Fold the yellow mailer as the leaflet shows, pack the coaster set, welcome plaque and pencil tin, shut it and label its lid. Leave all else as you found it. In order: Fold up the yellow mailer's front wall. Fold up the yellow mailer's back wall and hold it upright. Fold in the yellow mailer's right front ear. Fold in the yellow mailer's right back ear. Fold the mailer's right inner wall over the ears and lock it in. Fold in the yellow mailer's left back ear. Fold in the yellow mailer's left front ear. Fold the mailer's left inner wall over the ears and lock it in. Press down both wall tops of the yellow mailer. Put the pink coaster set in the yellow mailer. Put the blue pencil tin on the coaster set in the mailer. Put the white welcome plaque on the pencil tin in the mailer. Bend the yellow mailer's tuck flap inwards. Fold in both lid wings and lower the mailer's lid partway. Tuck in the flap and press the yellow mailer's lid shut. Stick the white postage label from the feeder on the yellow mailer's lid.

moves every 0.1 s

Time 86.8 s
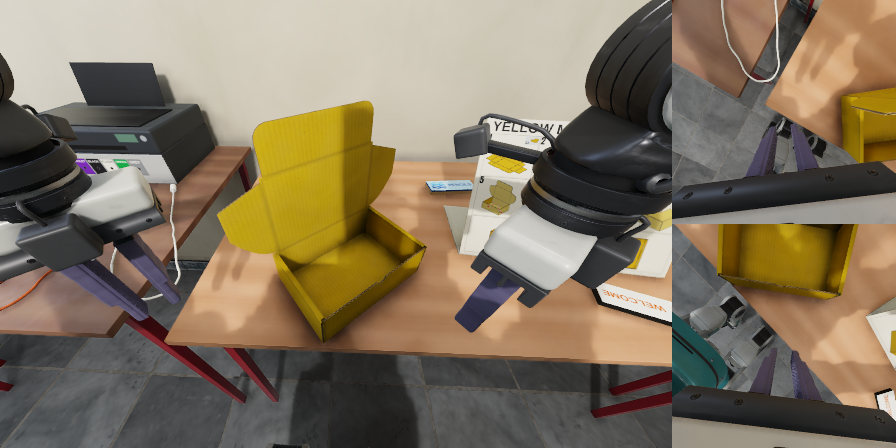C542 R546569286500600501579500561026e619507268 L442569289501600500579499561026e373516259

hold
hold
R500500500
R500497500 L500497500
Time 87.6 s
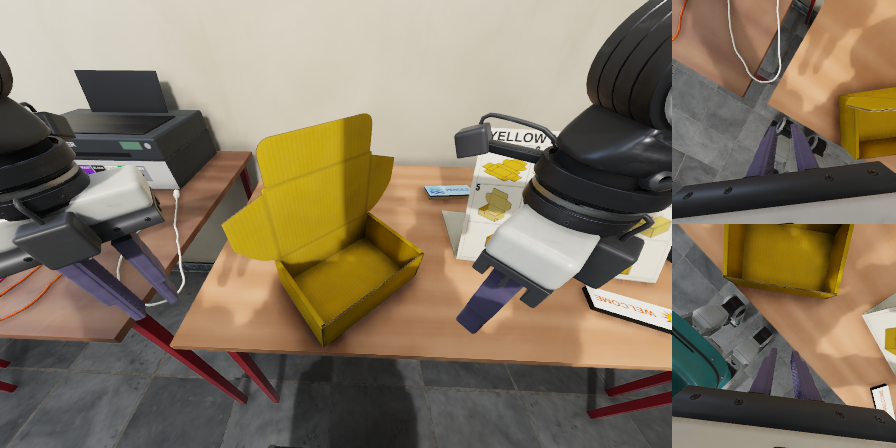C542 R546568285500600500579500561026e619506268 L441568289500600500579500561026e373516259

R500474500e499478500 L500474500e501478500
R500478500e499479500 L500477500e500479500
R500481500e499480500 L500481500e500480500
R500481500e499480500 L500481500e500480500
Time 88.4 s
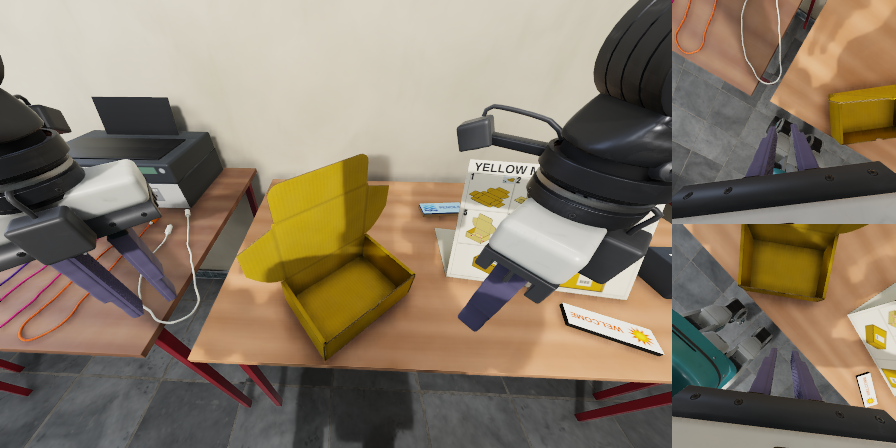C542 R546567285500600500579500561026e619506268 L441567289500600500579500561026e374515259

R500479500e500478500 L500479500e500479500
R500480500e500479500 L500480500e500479500
R500480500e500479500 L500479500e500479500
R500481500e500480500 L500481500e500480500
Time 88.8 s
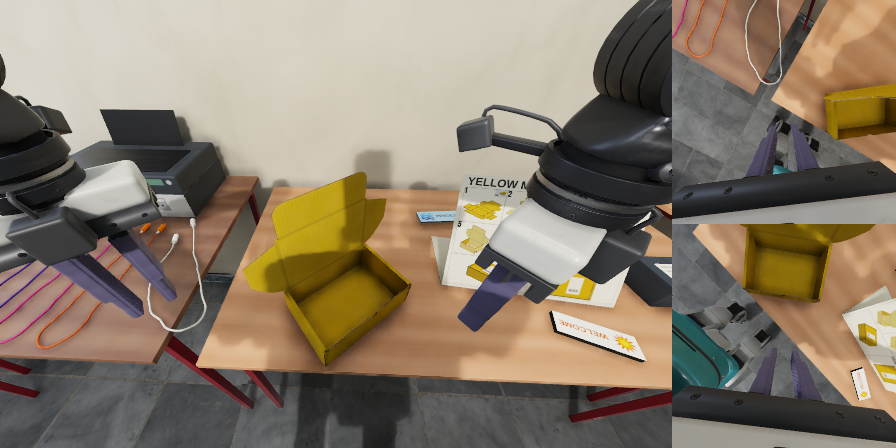C542 R546567285500600500579500561026e619506268 L441567289500600500579500561026e374515259

R500486500e500482501 L500486500e499482500
R500493500e500489501 L500493500e499489500
hold
hold
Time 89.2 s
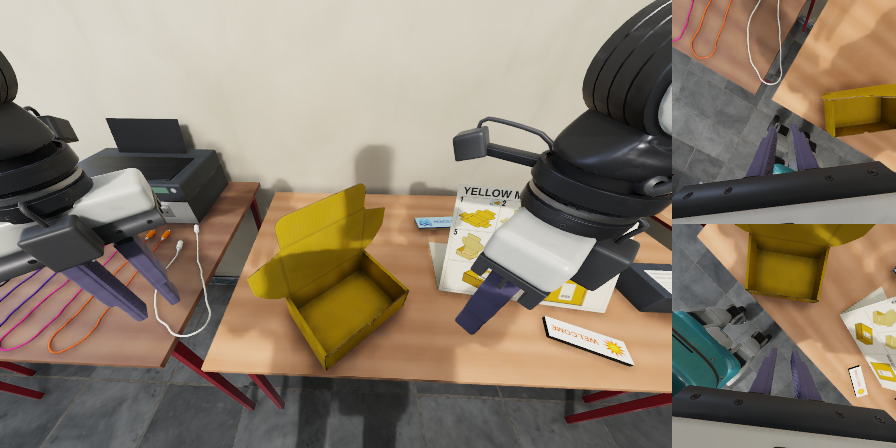C542 R546569285500600500579500561026e619507268 L441569289500600500579500561026e373516259

hold
hold
R500499500
hold
B501500505
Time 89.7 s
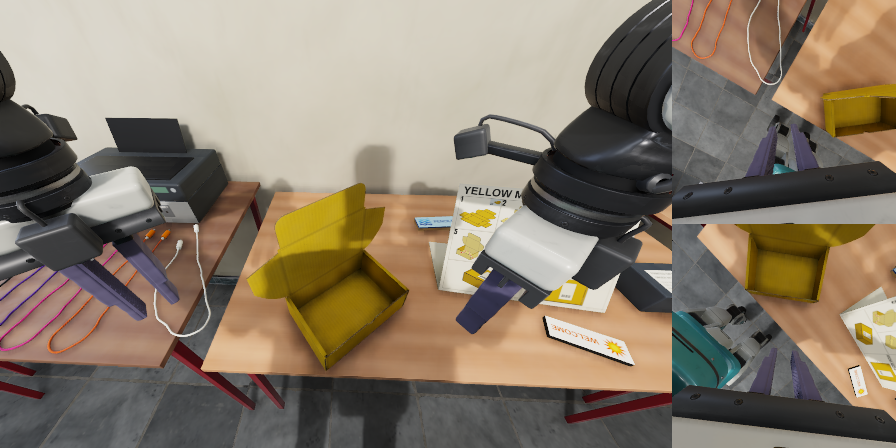C542 R546569285500600500579500561026e619507268 L441569289500600500579500561026e373516259

B502500513
B503500521
R499500501 L499500500 B503500527
B504500534
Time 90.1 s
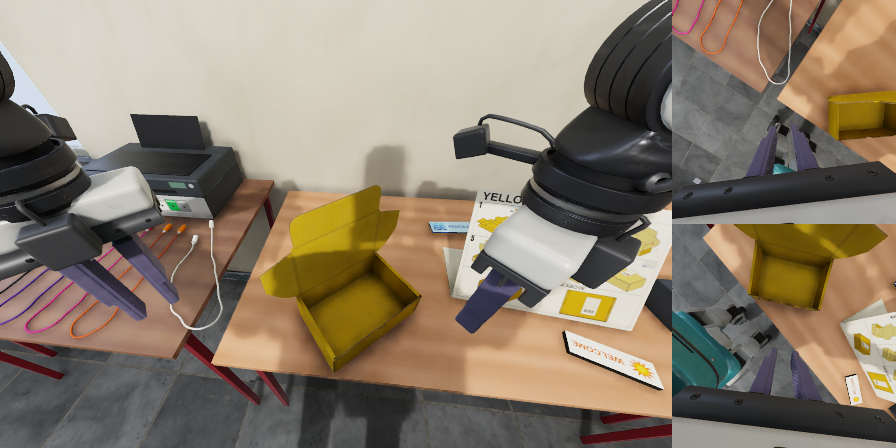C542 R546569285500600500579500561026e619507268 L441569289500600500579500561026e373516259

B505500540
B506500546
L500500500 B507501552
B508501558
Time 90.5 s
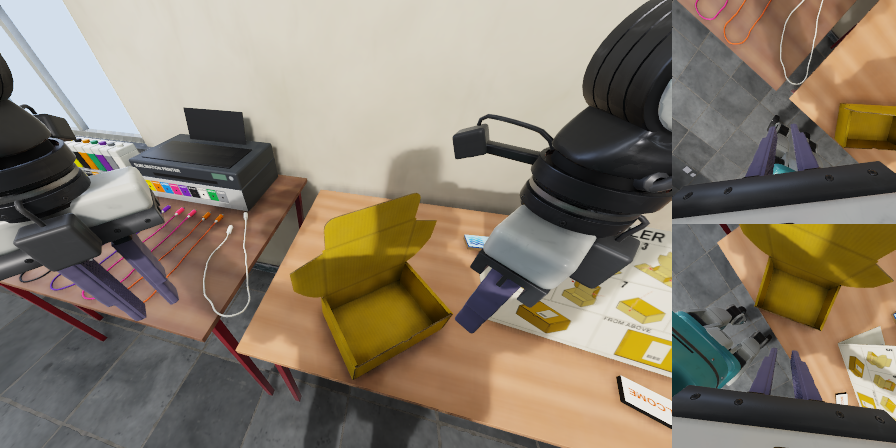C542 R546569286500600500579500561026e620507265 L441569289500600500579500561026e374516262

R499500500 L499500499 B508500562
B508500566
B509501570
B510501574
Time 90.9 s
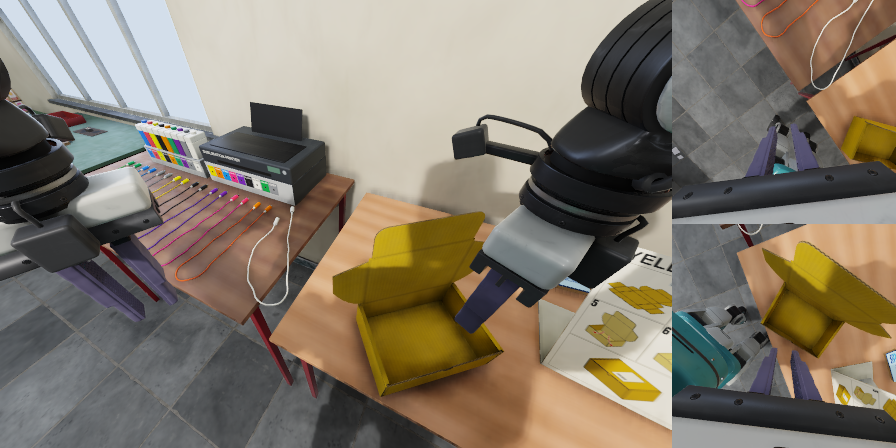C542 R546569286500600500579500561026e618507268 L441569288500600500579500561026e373516259

B510501577
B510501579
B510500580
R499499500 B510500581
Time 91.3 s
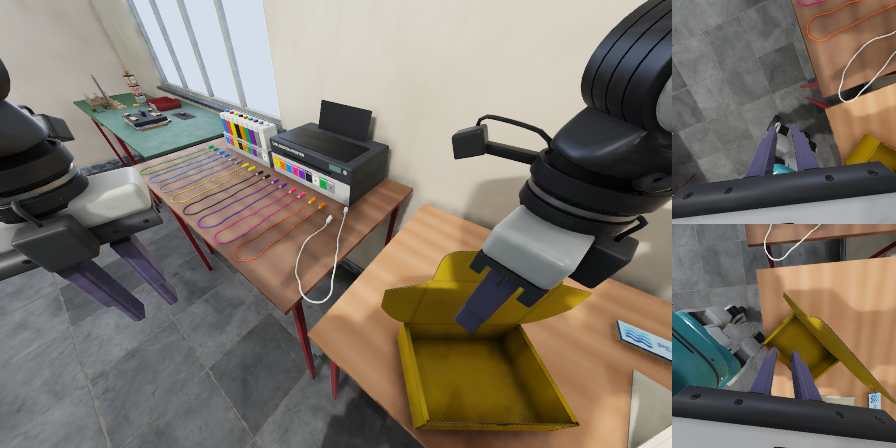C542 R546569286500600500579500561026e620507264 L441569288500600500579500561026e375516262

R500500500500499500500 B511501581
R500500500 B511501581
B510501580
B510501579
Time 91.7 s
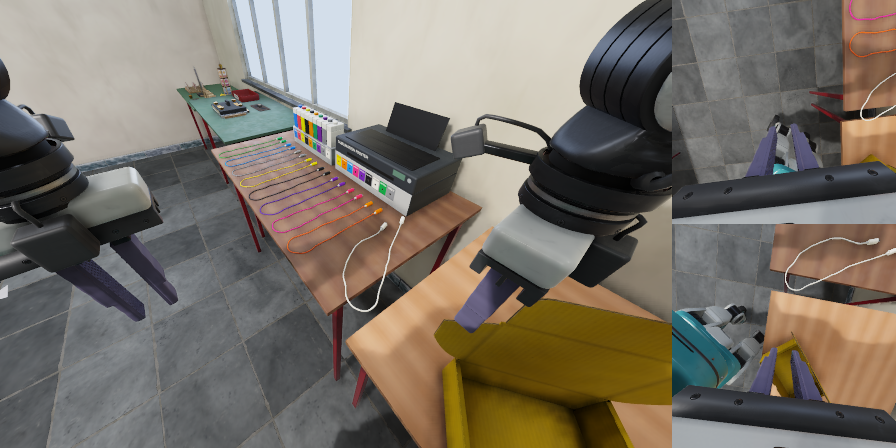C542 R546569286500600499579500562026e620507264 L441569288500600500579500561026e375516262

B510501576
B510500573
B509500570
B508501567
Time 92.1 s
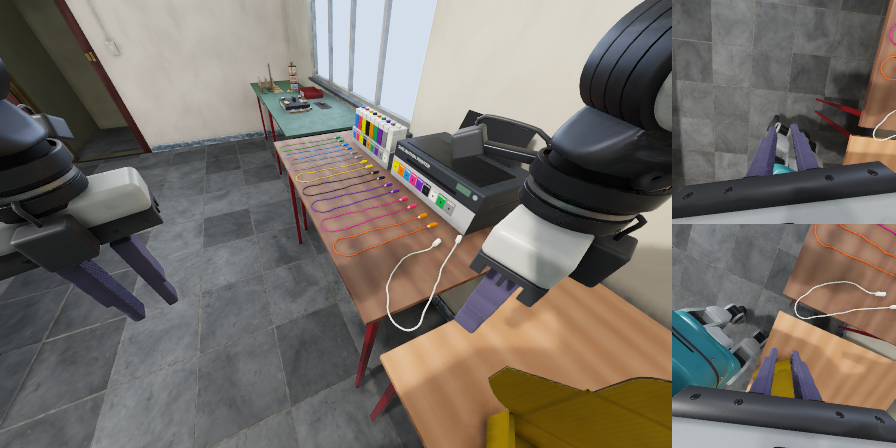C542 R546569286500600499579500562026e620507265 L441569288500600500579500561026e374516262

B508501562
B508500557
B507500551
B506500545
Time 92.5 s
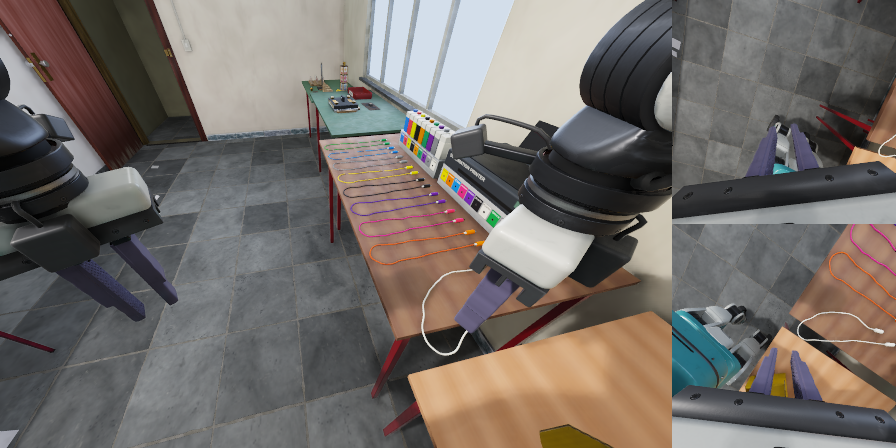C542 R546569286500600499579500562026e619507266 L441569288500600500579500561026e374516261

L500500500 B505500540
B504500534
B503501526
B502500519
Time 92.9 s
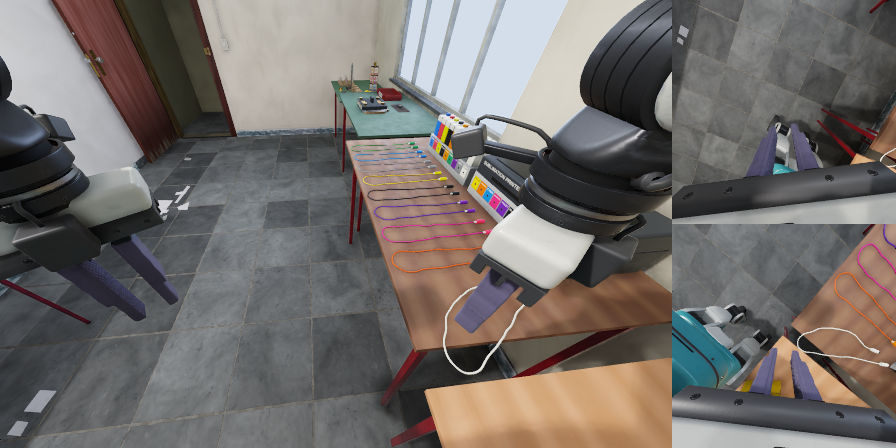C542 R546569286500600499579500562026e619507267 L441569288500600500579500561026e374516260

B502500513
R501500499500501500500 L501499500
L501500501 B496500501
B488500501
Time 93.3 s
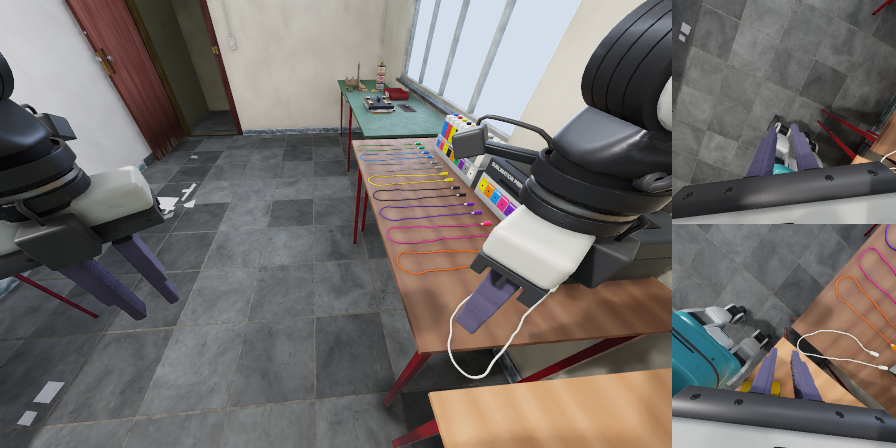C542 R546569285500600499579500561026e618506268 L441569289500600500579500561026e373516259

B478500502
R500499498501500500500 B468500503
B460500504
B453500505
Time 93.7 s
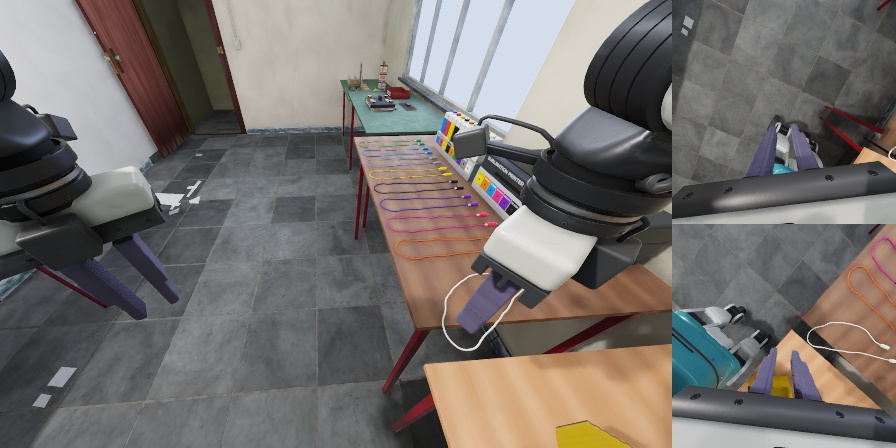C542 R546569285500600500579500561026e619506268 L441569289500600500579500561026e373516259

B446500506
B441499507
B437499507
B434500507
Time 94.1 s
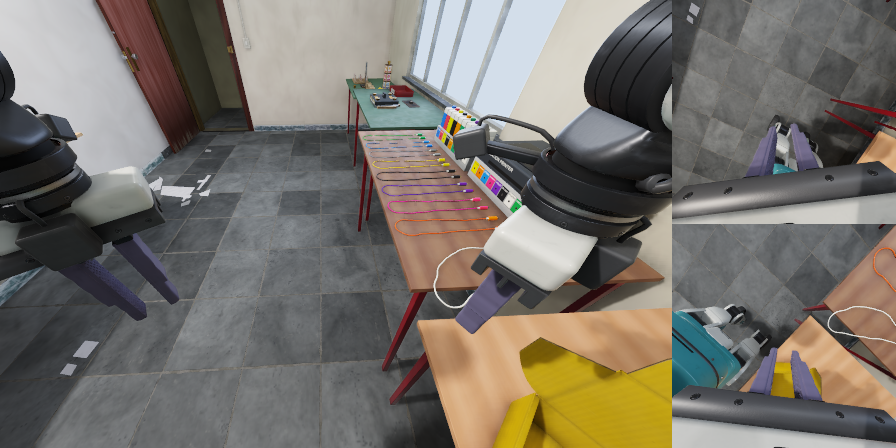C542 R546569285500600500579500561026e619507268 L441569289500600500579500561026e373516259

B433500507
B434499507
B437499506
B440500506
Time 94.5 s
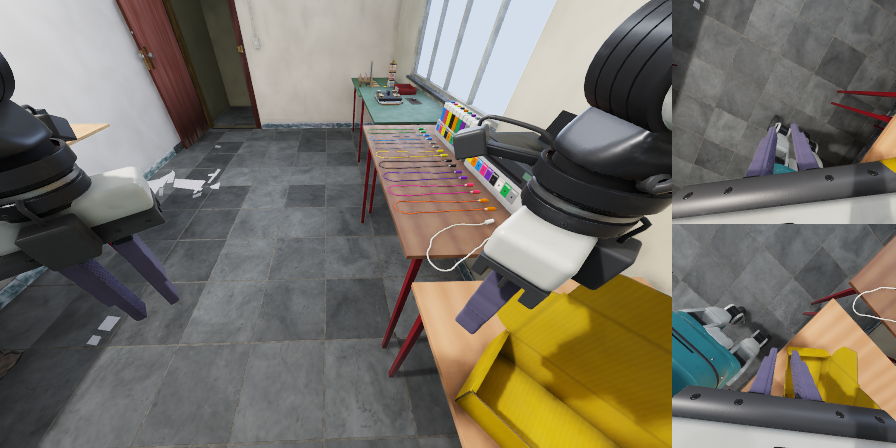C542 R546569285500600500579500561026e619507271 L441569289500600500579500561026e373516263

B444500506
B450500505
B458500504
B466500504
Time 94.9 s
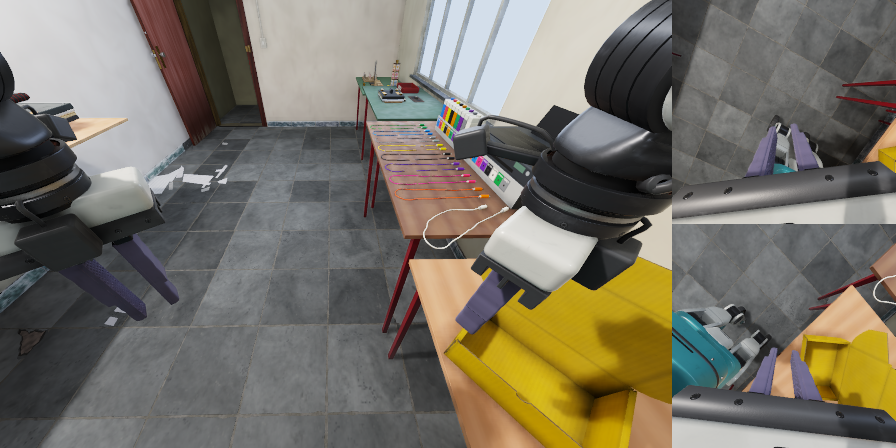C542 R546569285500600500579500561026e619507270 L441569289500600500579500561026e373516262

B474500503
L500500501 B484500502
B493500500
B499500493
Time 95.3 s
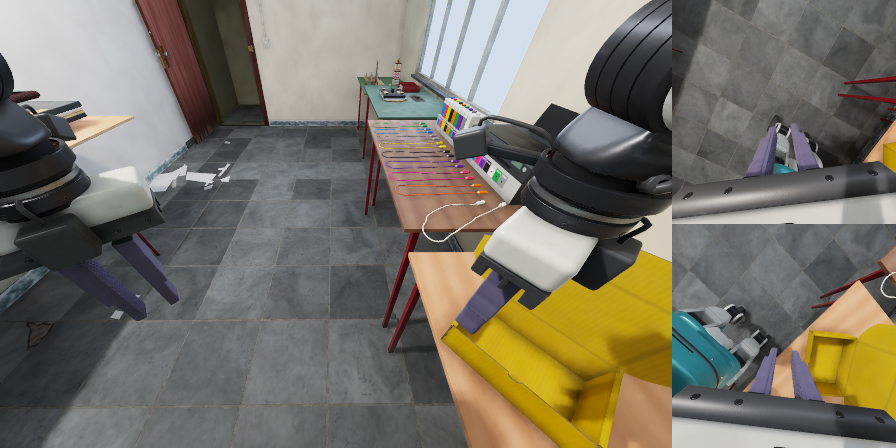C542 R546569285500600500579500561026e618507268 L441569289500600500579500561026e373516259

B501500481
B501500468
B500500455
R501500500 L501500500 B499500444
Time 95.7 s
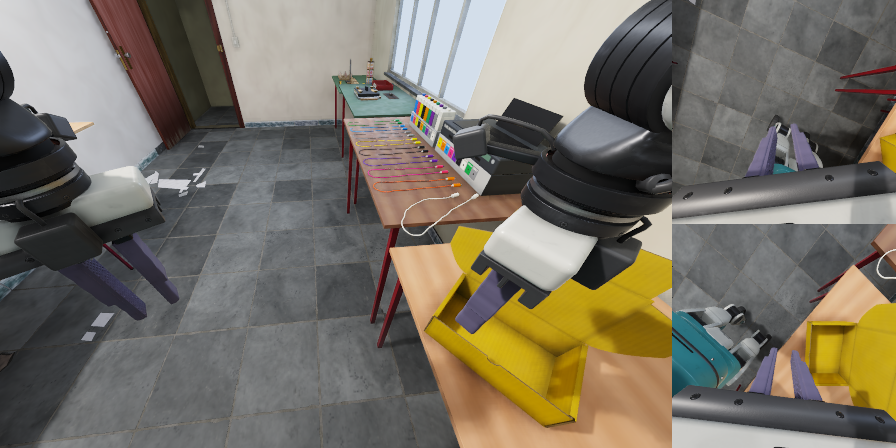C542 R546569285500600500579500561026e619507268 L441569289500600500579500561026e374516259

R501500500 B499500436
B500500431
B500500429
B500500430
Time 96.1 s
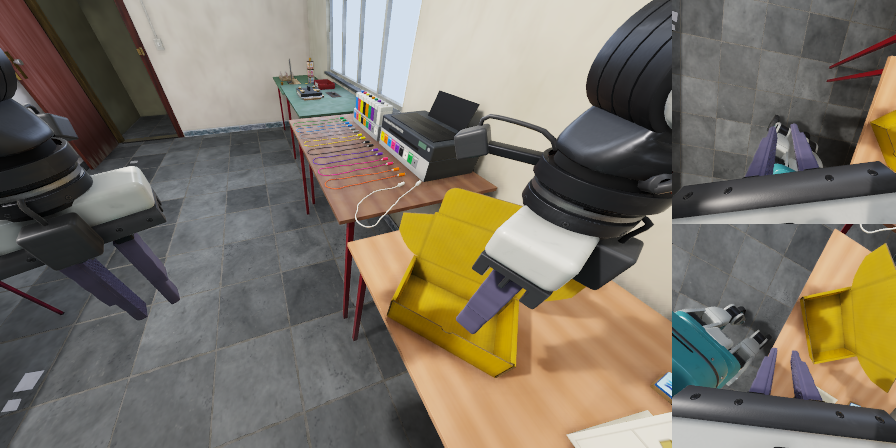C542 R546569285500600500579500561026e619507268 L441569289500600500579500561026e374516259

L500500500 B500500433
B500500440
B500500449
B500500461
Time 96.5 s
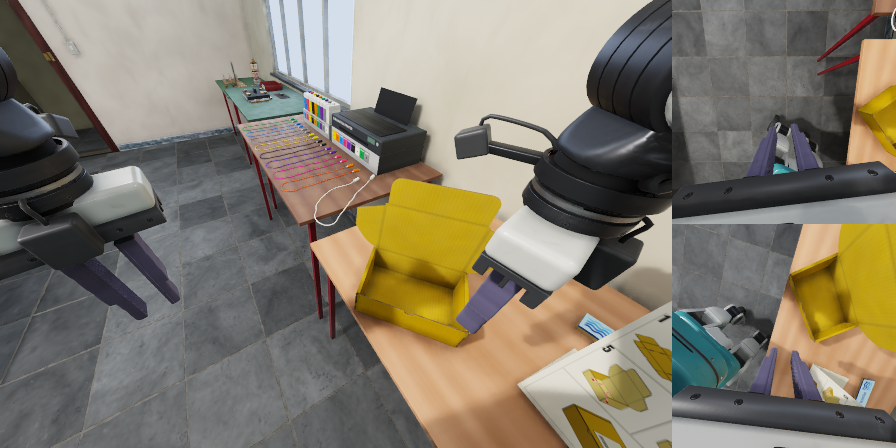C542 R546569285500600500579500561026e618507270 L441569289500600500579500561026e373516258

B500500473
B500500487
R499500500 L499500499
hold
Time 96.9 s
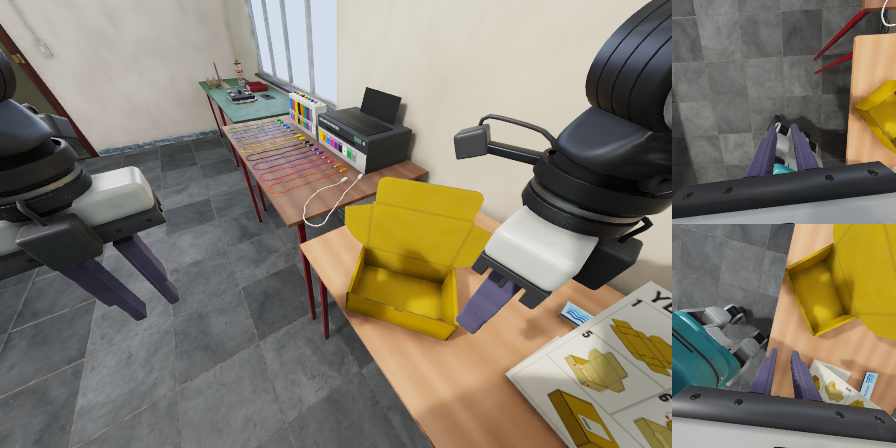C542 R546569285500600500579500561026e619507268 L441569289500600500579500561026e373516259

hold
hold
R511499502500505500540
R523497505500510500540
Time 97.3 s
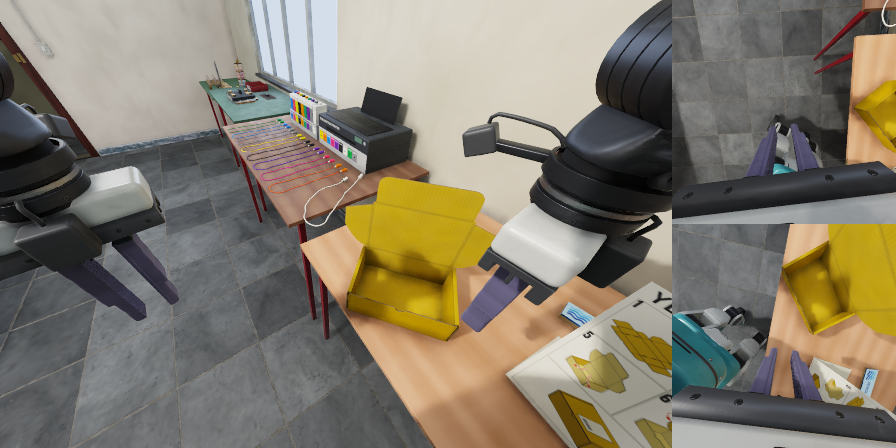C542 R549568286500600500582500557026e620507267 L441569289500600500579500561026e374516259

R536496508500515500540
R546495510500520500540
R551494511500522500540e523517465
R552493511500522499540e519515467
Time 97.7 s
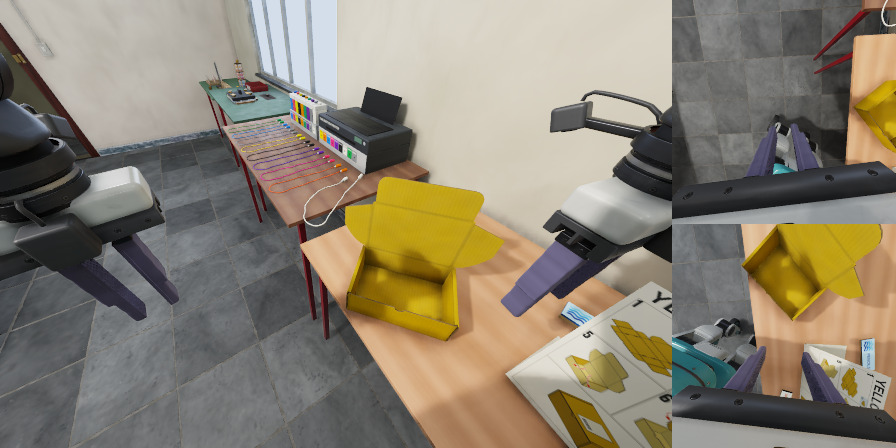C542 R569566291499600500596501529066e630515253 L441569289500600500579500561026e373516259

R552493511500522499540e514515472
R552494512500523499540
R552494511500523499540
R552493511500522499523
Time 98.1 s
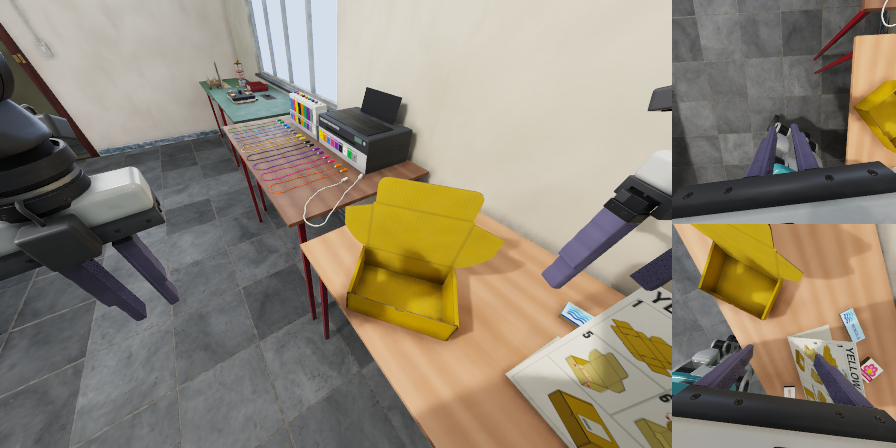C542 R592563296499600500600501495116e636522242 L441569289500600500579500561026e373516259

R553493512500522499500
R553494512500523499500
R553496510501523498500
R553498509501523498500
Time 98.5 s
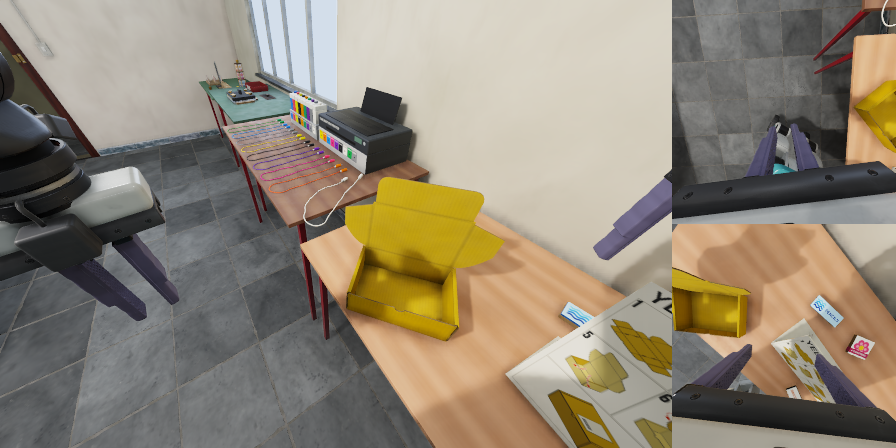C542 R613561300499600500594501465116e638526237 L441569289500600500579500561026e373516259

R553499509500523499500
R553500508500522499500
R553503507500523499500
R553507504500524499500e500500499
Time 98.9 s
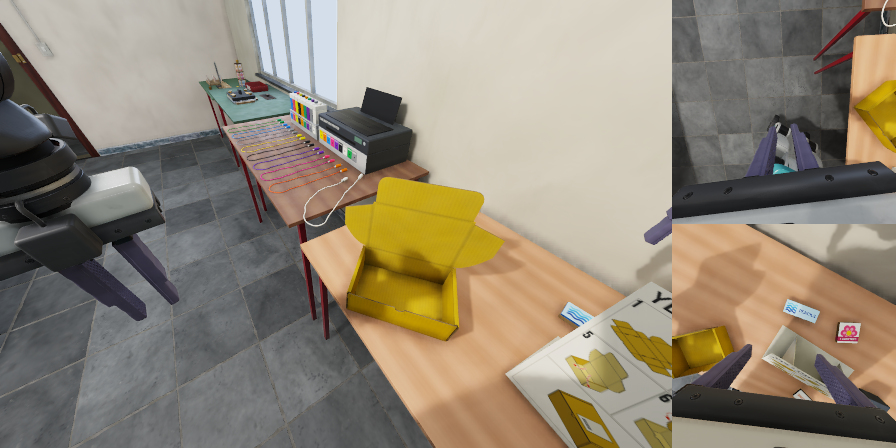C542 R639563303499600499572500431116e638527236 L441569289500600500579500561026e373516259

R550514497501525498500e501502494
R547520491501525498500
R541527484501525499500
R535532478500524499500
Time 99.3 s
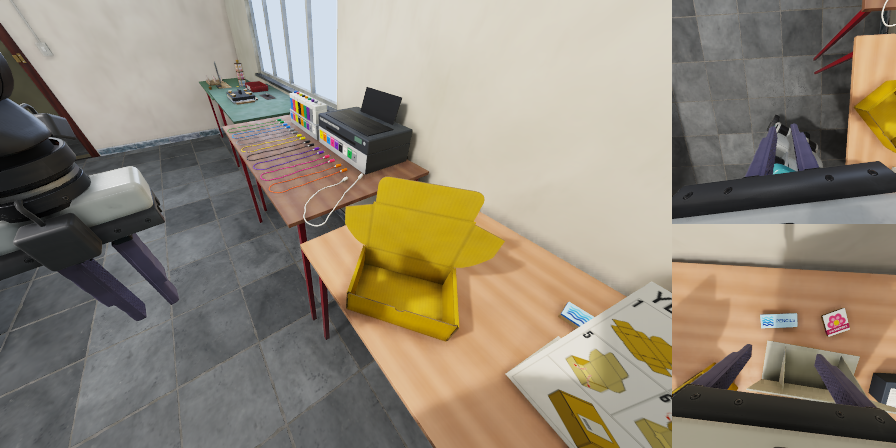C542 R659573298499600500541500409116e639530232 L441569289500600500579500561026e373516259

R530535474500523499500
R526536472500523499500
R525537471500523499500
R526537472500522499500
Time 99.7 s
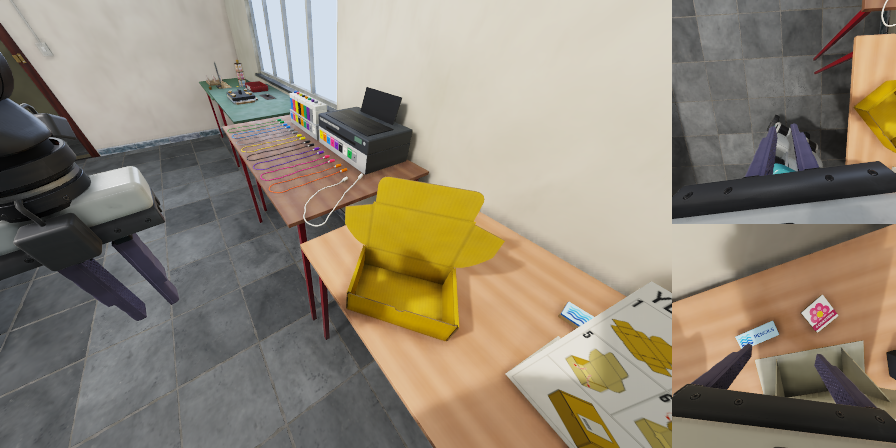C542 R671589285500600500506500400116e639537221 L441569289500600500579500561026e373516259

R526536472500522500500
R525536472500522500500e497512483
R525537472500522499500e497513485
R526537472500522499500
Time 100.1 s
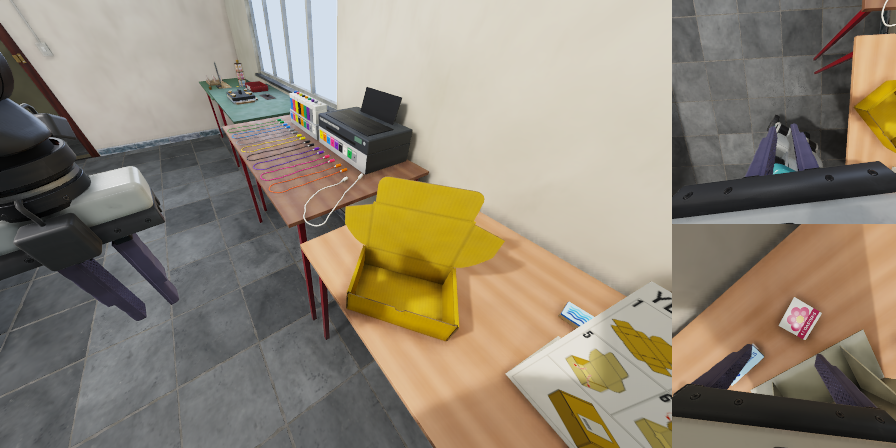C542 R683606273500600500472500404116e638542213 L441569289500600500579500561026e373516259

R526536472500522500500
R524534473501521500500
R519527479501517499500
R513519485500512499500
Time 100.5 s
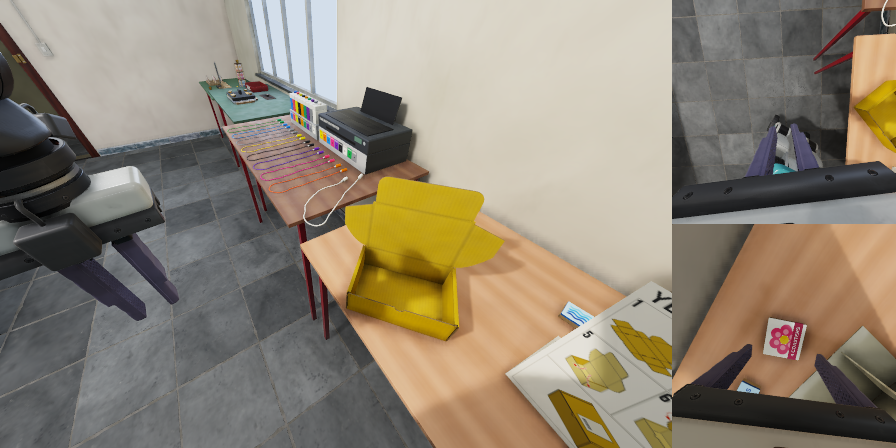C542 R692619262500600500445500416116e638544211 L441569289500600500579500561026e373516259

R507509493
hold
R500500500500500500500
hold
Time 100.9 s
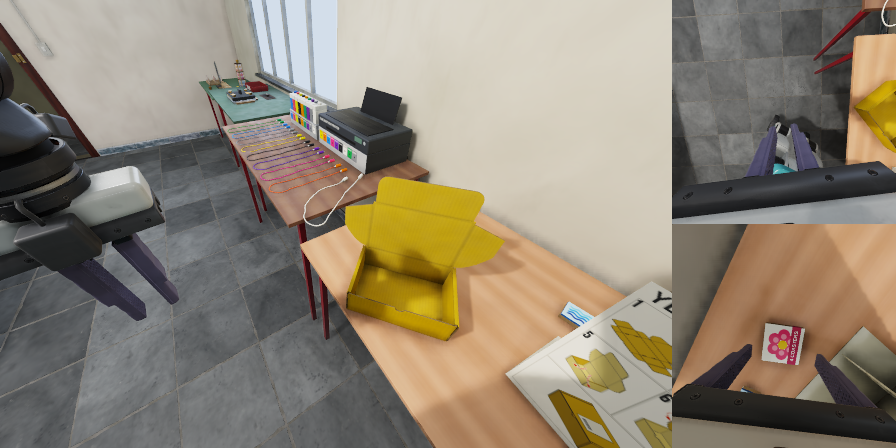C542 R693621261500600500443500418116e638544211 L441569289500600500579500561026e373516259

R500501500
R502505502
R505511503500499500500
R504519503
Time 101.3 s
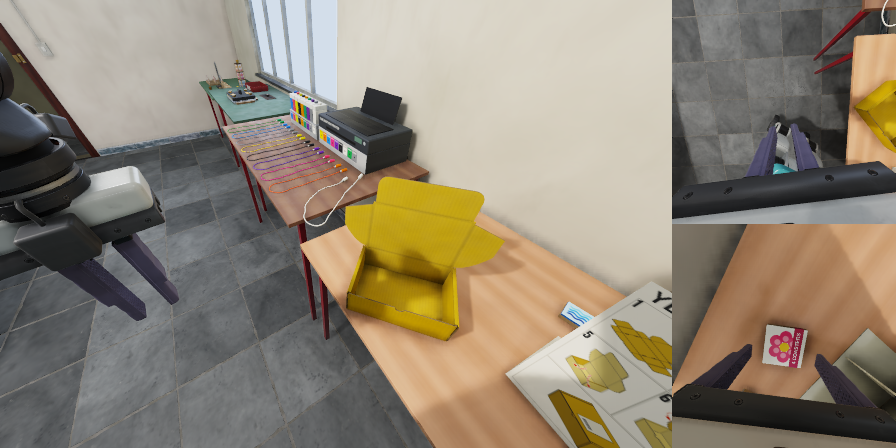C542 R695625262500600500443500418116e638543213 L441569289500600500579500561026e373516259

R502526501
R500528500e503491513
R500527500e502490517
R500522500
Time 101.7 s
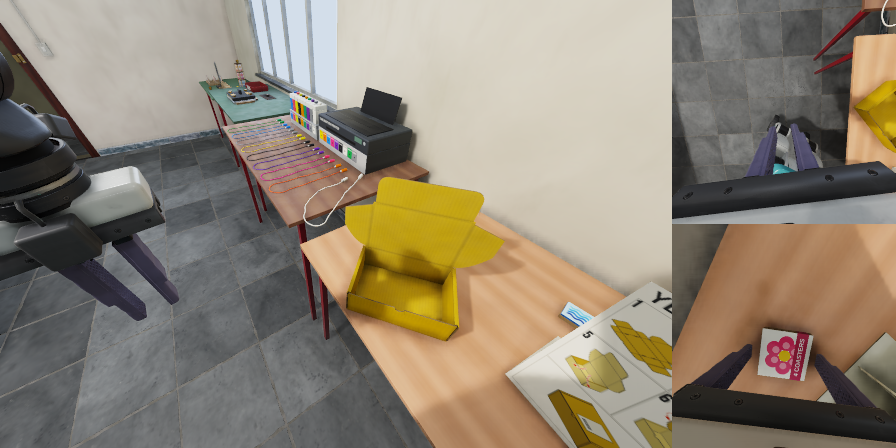C542 R695637262500600500443500418116e639540220 L441569289500600500579500561026e373516259

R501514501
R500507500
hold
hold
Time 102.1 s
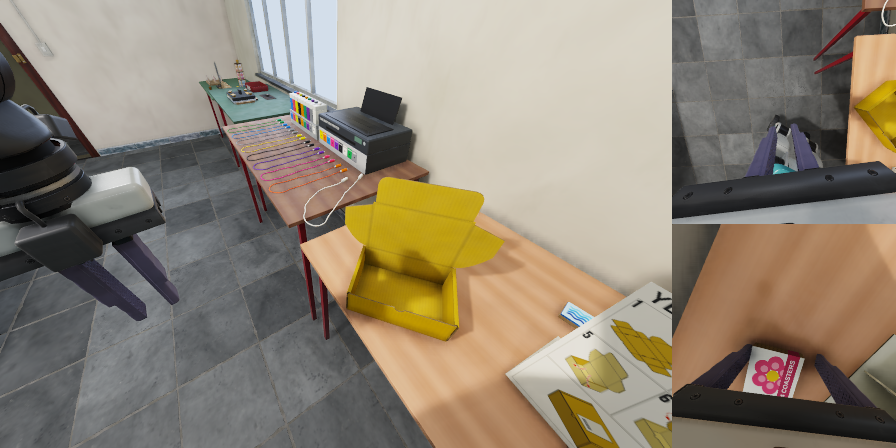C542 R695640262500600500443500418116e639539223 L441569289500600500579500561026e373516259

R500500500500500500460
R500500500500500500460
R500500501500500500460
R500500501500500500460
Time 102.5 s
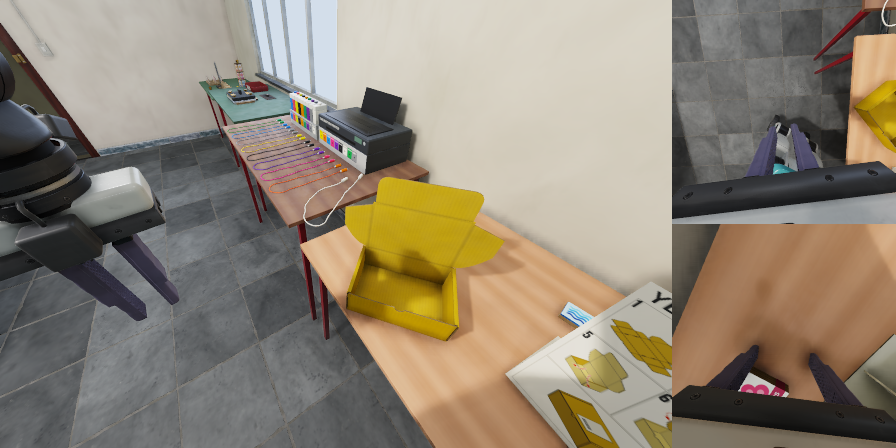C542 R695640262500600500443500418082e639539223 L441569289500600500579500561026e373516259

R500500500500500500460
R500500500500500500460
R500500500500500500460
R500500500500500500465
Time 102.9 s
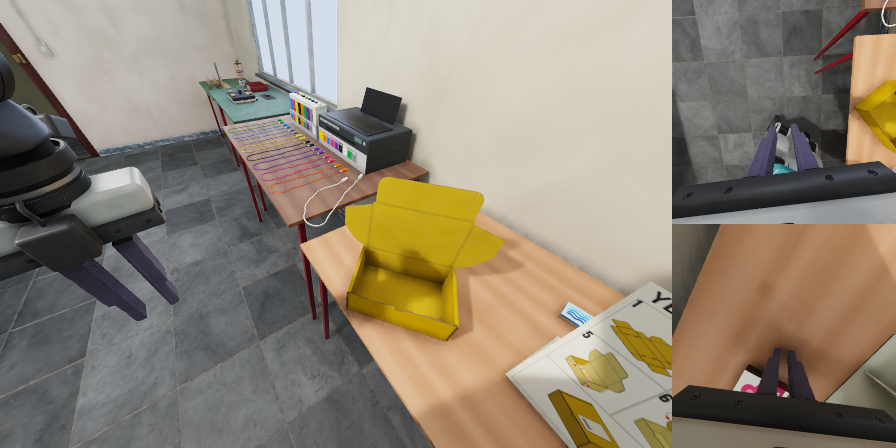C542 R695640262500600500443500418004e639539223 L441569289500600500579500561026e373516259

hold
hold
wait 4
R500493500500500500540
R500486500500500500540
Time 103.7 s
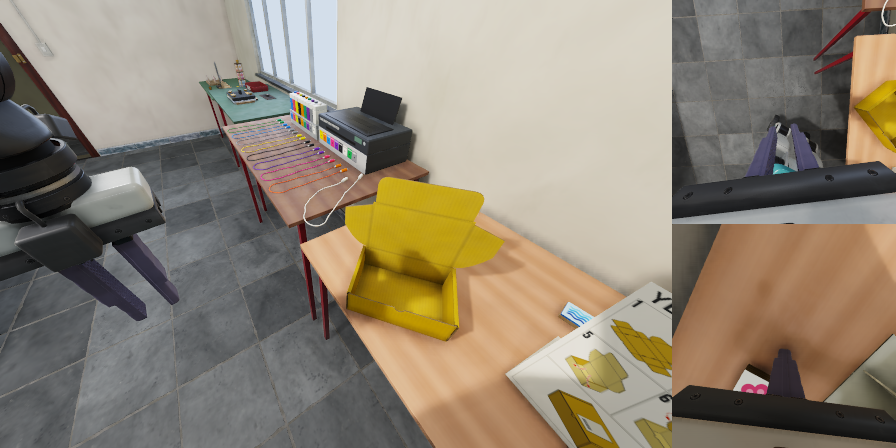C542 R695638262500600500443500418000e639539222 L441569289500600500579500561026e373516259

R500478500500500500540
R500473500500500500540e500499485
R500476499500500500540e500497489
R500484499499500500540
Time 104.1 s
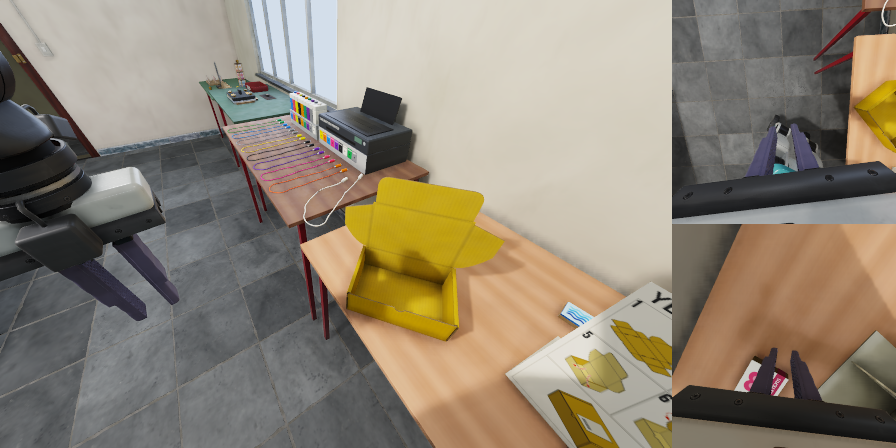C542 R695628262500600500443500418036e639539216 L441569289500600500579500561026e373516259

R500492500500500500540
R500498500500500500540
R500500500500500500540
R500500500500500500522
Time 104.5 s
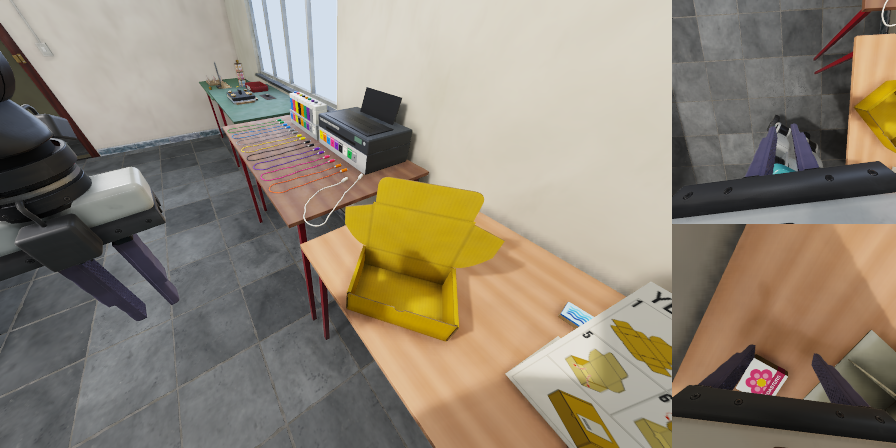C542 R695626262500600500443500418115e639539215 L441569289500600500579500561026e373516259

hold
R498500504500502500500
R494498510500505500500
R489496519500509500500
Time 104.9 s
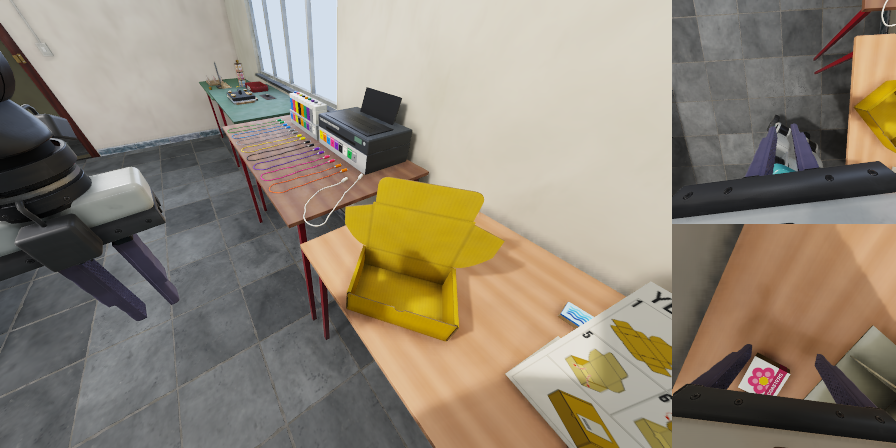C542 R694626264500600500440500420117e639539216 L441569289500600500579500561026e373516259

R484494527500514500500
R481492532500517500500
R481492533500517500500
R484494527500514501500
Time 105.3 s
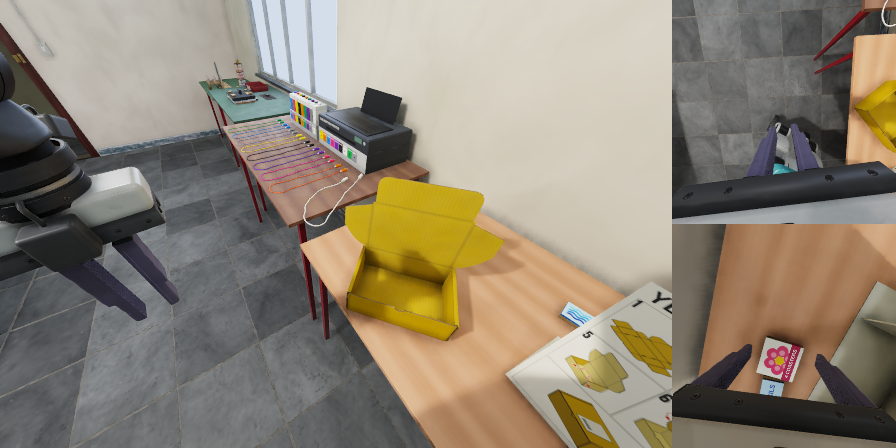C542 R686622277501600500423500436117e639538220 L441569289500600500579500561026e373516259

R488495520500510501500
R493500511500506500500
R498508504
R500517500
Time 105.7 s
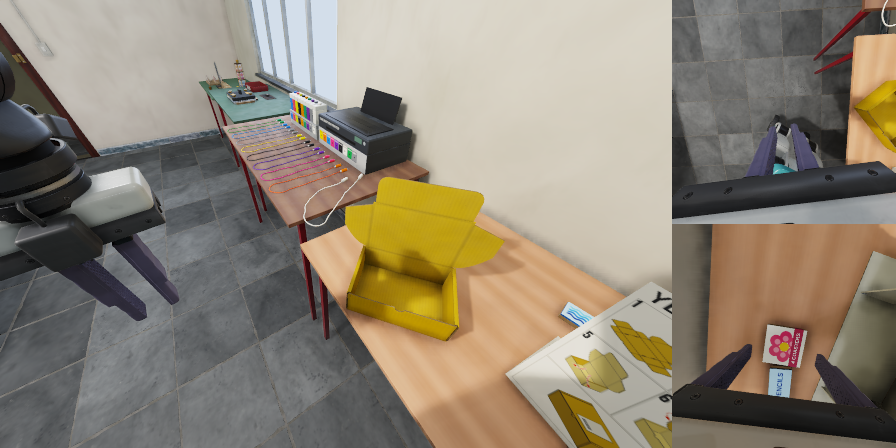C542 R682622283500600500417500444117e640537224 L441569289500600500579500561026e373516259

R500524500
R500528500
R500528500
R501524500
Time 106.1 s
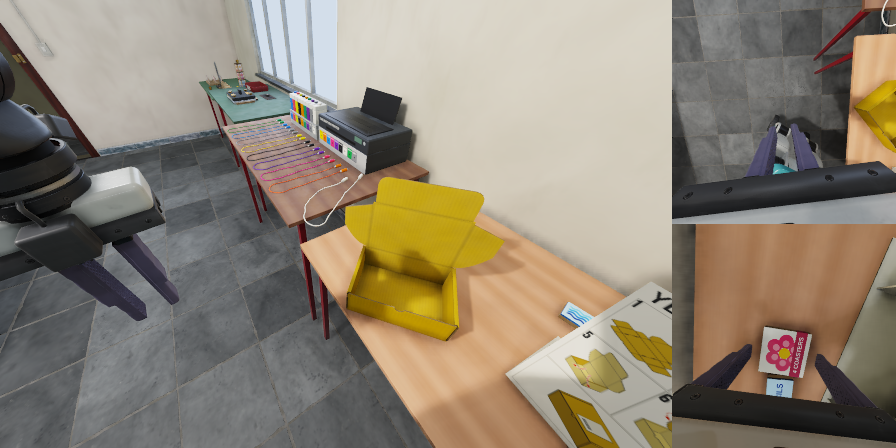C542 R682633283500600500417500444117e639538228 L441569289500600500579500561026e373516259

R501517500
R500509500
R500503500
hold
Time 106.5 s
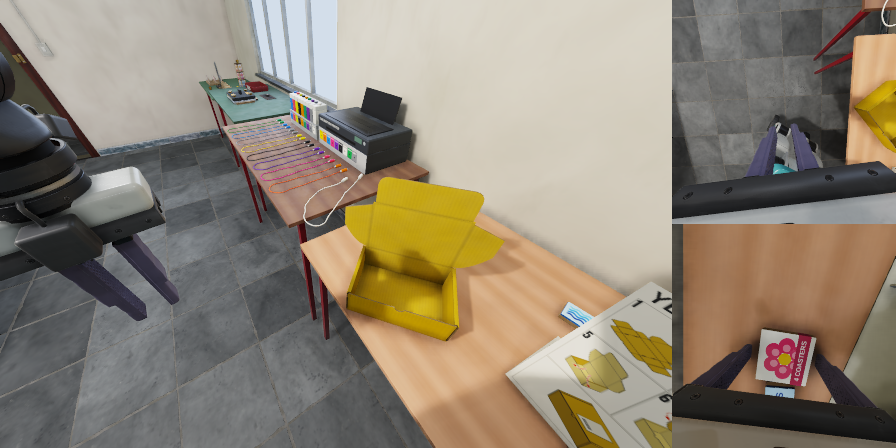C542 R682639283500600500417500444117e639539231 L441569289500600500579500561026e373516259

R500500500500501500460
R500500500500501500460
R500500500500500500460
R500500500500500500460
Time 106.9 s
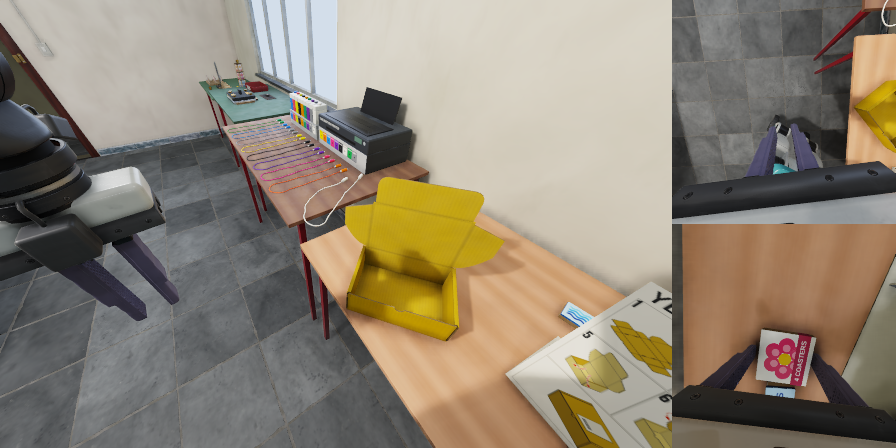C542 R682640283500600500417500445102e639539231 L441569289500600500579500561026e373516259

R500500500500500500460
R500500500500500500490
R500500500500500500490
R500500500500500500490
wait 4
R500491500
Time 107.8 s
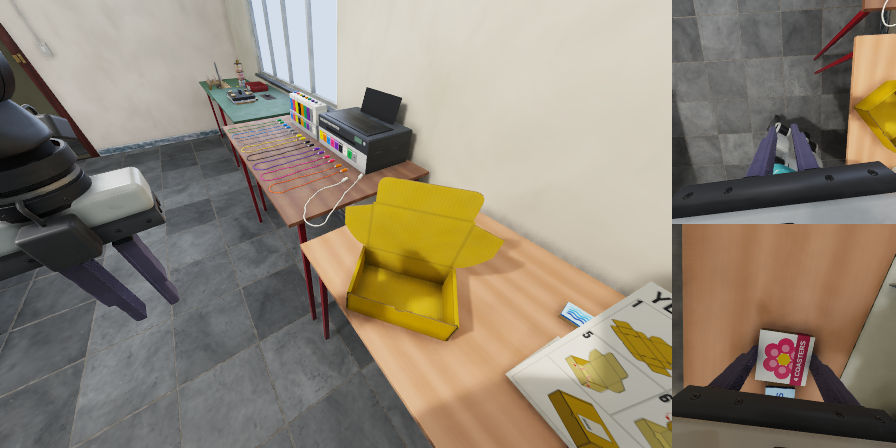C542 R682639282500600500417500445090e639539231 L441569289500600500579500561026e373516259

R498480501
R491471508500498500500
R483466516500496500500
R475468525500495500500
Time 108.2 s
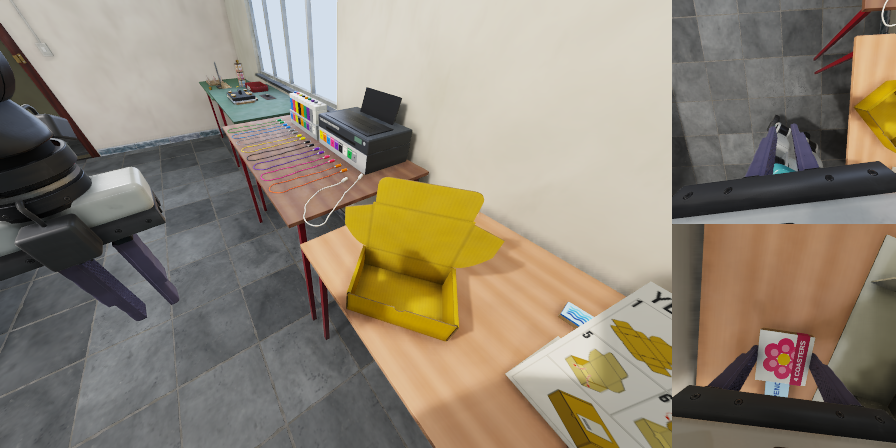C542 R678628286500600500418500442090e639537226 L441569289500600500579500561026e373516259

R468474531500494500500
R464478534500493500500
R464480534500493501500
R464482535500493501500
